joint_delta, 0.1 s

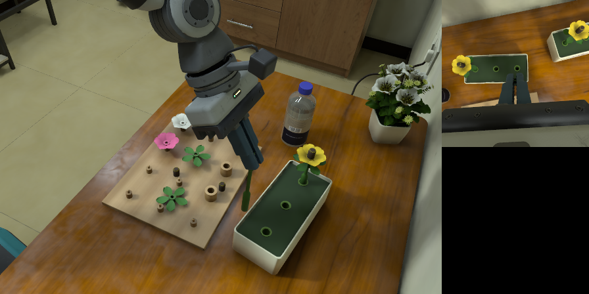R joints -39 40 92 139 -27 70, 630 376 209, 52 3 -86, 5 -100 0, 4. Torso joints 524. Camera 803 25 631, -38 58 -72, 81 58 4

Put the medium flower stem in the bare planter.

R504507497494506504496
